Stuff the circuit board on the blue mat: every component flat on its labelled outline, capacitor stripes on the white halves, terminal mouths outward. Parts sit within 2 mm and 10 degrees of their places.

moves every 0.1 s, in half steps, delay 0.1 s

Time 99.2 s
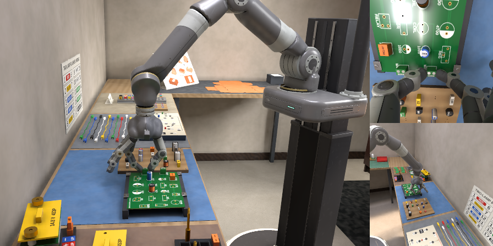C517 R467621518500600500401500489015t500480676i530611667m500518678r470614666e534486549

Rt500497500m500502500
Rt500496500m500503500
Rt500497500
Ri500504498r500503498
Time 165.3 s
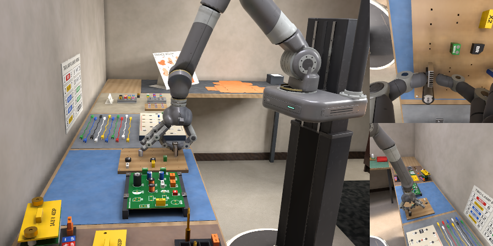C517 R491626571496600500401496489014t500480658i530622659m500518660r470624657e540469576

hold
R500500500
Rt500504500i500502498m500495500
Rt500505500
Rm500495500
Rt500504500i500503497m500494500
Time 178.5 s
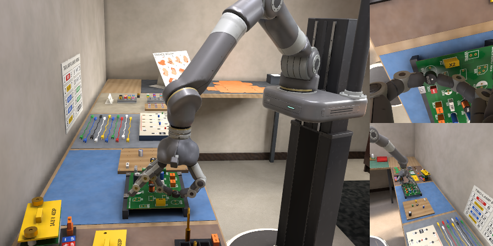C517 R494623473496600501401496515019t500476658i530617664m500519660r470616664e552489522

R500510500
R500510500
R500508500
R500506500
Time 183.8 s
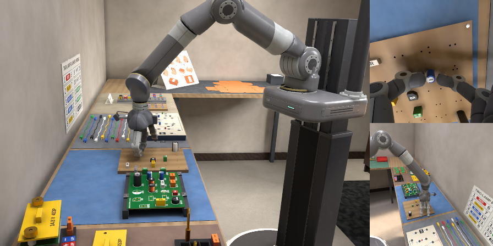C517 R458629568500600503515497599015t500479658i530623658m500518660r470624658e528492552

Rt500499500m500498499
Rt500500499i500498502m500496498r500498502
R500500500i500495504r500495504
R500494500t500503498i500493505m500496498r500493506
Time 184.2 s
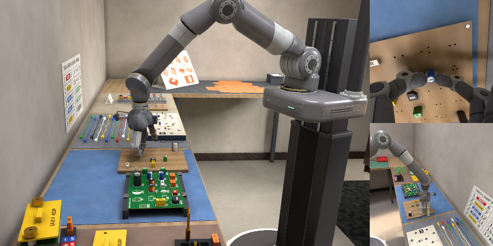C517 R458629568500600503515497599013t500480658i530623658m500516660r470623658e528492552

R500482500i500494505r500494505
R500460500t500503499r500494504
R502442498500498500500i500501499r500497502
R505440488500486500500r500498501
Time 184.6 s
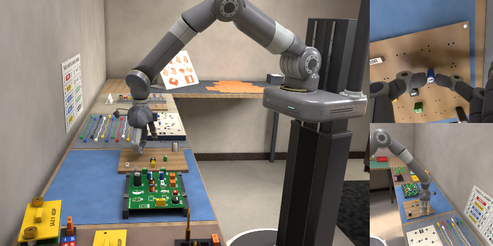C517 R458625568500600503515497599012t500480657i530614666m500516660r470616665e530489552

R508454473500470498500r500495503
R514474453502450498500i500497502
R521490442502434500500i500496503r500494504
R524498434500426500500i500496503r500495503
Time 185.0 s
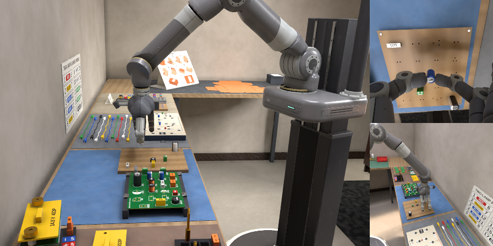C517 R460615562500600504491496600011t500480658i530614666m500516660r470610668e535482552

R524500432500424498500
R522500430500422498500
R524500430498422500500
R524500432498424500500
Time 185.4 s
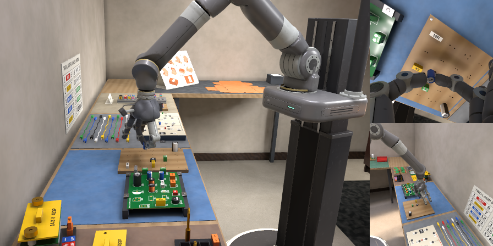C517 R465614547498600504437496577011t500481658i530610669m500516660r470606671e539478551

R524500434500424500500
R524500432500422500500
R524500430498424498500
R524500432498424498500
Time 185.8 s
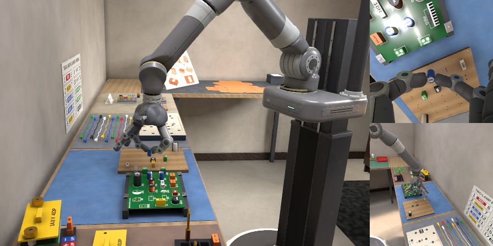C517 R470614531496600501404496527011t500480658i530610669m500516660r470606671e541476551

R522500432500424500500
R522498432500422500500
R524500432498422500500
R524500432498424500500
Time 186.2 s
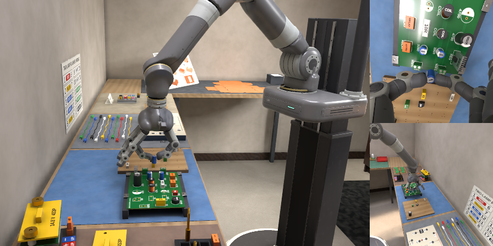C517 R475614515497600499406497467011t500480658i530610669m500516660r470606671e540477550

R524500432500424500500
R524502430500422500500
R522506432500424500500
R519516439498432500500
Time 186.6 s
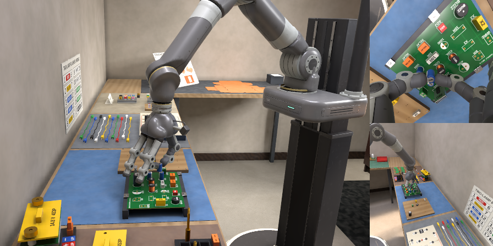C517 R481614500498600497441497419011t500480658i530610669m500516660r470606671e539479549

R518526451498444500500
R511522469500464500500
R506510482500482500500
R503504494
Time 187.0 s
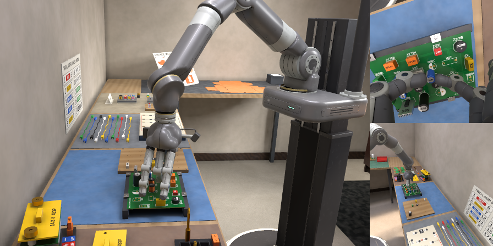C517 R484619489500600497480497402011t500481658i530610669m500516660r470606671e536485546

hold
R500500502498500500500
hold
R500498500500500500500
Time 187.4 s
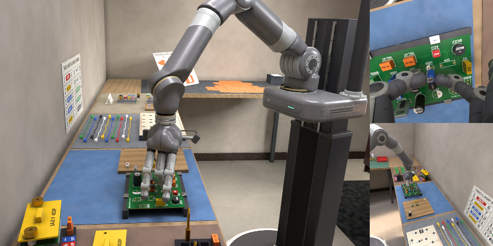C517 R485619488500600496483496401011t500481658i530610669m500516660r470606671e535485546

hold
R500500500
R500506502500498500500
R500510502500496500500
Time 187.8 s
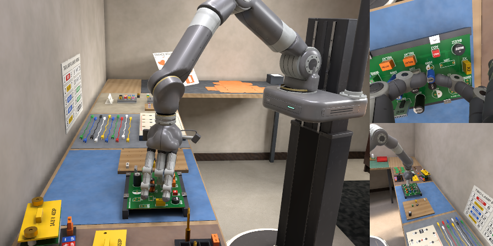C517 R485619488500600496483496401011t500481658i530610669m500516660r470606671e535485546

R500512500
R500512500500498502500
R502512500
R502510500
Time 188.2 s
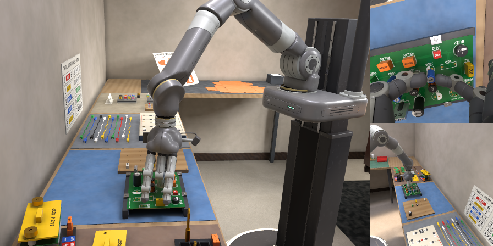C517 R485622488499600496486496401011t500481658i530610669m500516660r470606671e534487545

R500508500
hold
R500502502
hold
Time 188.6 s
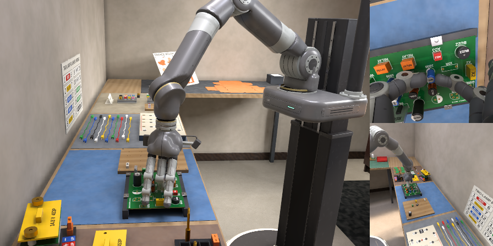C517 R485624488499600496486496401011t500480658i530610669m500516660r470606671e534487545

hold
hold
R500504500
R500506500t500502499m500497499
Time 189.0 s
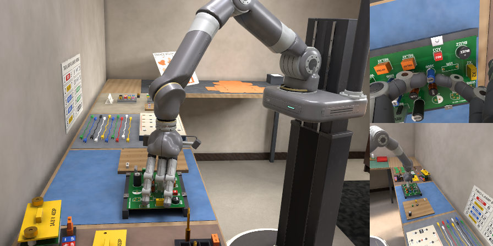C517 R485624488499600496486496401011t500480658i530610669m500516660r470606671e534488545

Rt500501500m500499500
Rt500499500m500501500
R500500500t500498500m500502500
Rt500496500m500503500
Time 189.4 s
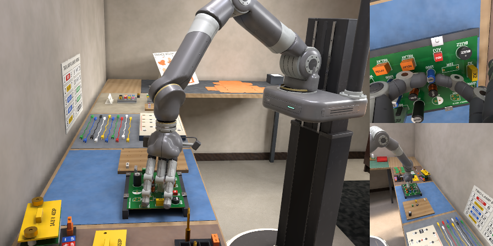C517 R485625488499600496486496401013t500480658i530610669m500516661r470606671e534488545

hold
Rt500498500i500502499m500503500r500502499
Ri500508494r500510493
R500498500i500510493r500514490
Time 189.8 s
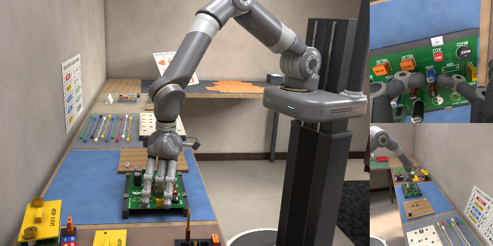C517 R485625488499600496486496401019t500477658i530611668m500519661r470606671e534488545

R500492500r500514490
R500480500i500508493r500510493
R500460504r500506495
R499442512502502498500t500497500m500504499
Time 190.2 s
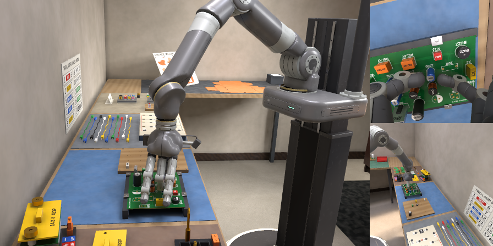C517 R485623488499600496486496401020t500477658i530620662m500521660r470622660e534487545

R499444534500506498500i500505496r500502498
R499458558500508500500m500503500r500504496
R497478584500512500500
R495492600500514500500
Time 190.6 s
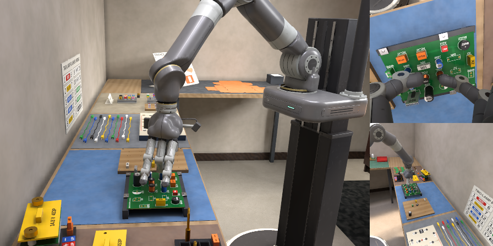C517 R484611496499600496482496402026t500474658i530623658m500524660r470622660e538478552

R494500608500516498500r500503497
R494500610500516498500
R494500610500516500500
R494500610500516500500r500503497
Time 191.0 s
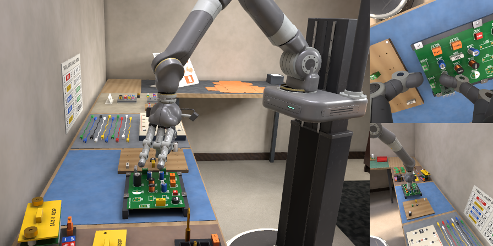C517 R483610519499600496471496404027t500474657i530625657m500524660r470621660e540471564

R494500610500516500500
R495504606500514500500
R495516598500514498500r500503497
R497528584500512498500
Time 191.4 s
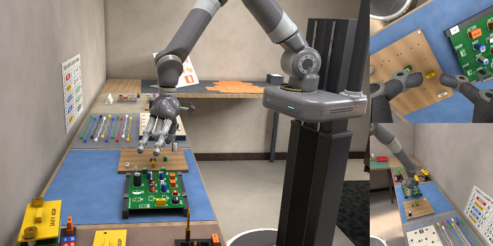C517 R482611544497600495460495409027t500474658i530625657m500524660r470620661e542467576

R497550558502508500500r500503497
R497566532r500503497
R499570510500502500500r500503497
R500562502r500503497
